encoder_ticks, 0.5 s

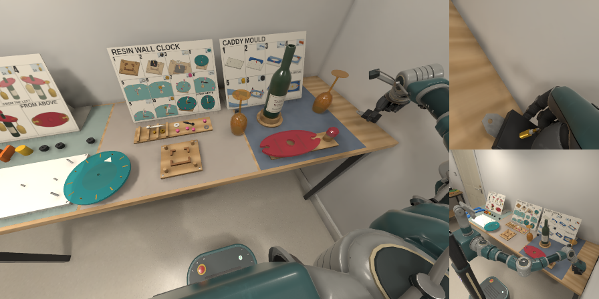R joints 79 82 -78 55 -117 61 -137, 463 -757 69, -1 -1 -100, 44 -90 0, 34, tips 15 12 124, 15 78 125, 6 44 65, -10 40 58, -21 40 52. Torso joints 578. Base. Head -14 53. Camera 124 -24 492, 59 -14 -80, -24 -97 0
2944,2977,1162,2669,719,2742,487,34,15,12,124,15,78,125,6,44,65,-10,40,58,-21,40,52,578,0,0,2048,1892,2648

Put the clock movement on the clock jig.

2981,2997,1188,2727,690,2813,494,19,16,28,123,16,63,123,6,44,64,-11,41,57,-21,41,51,578,0,0,2048,1893,2648
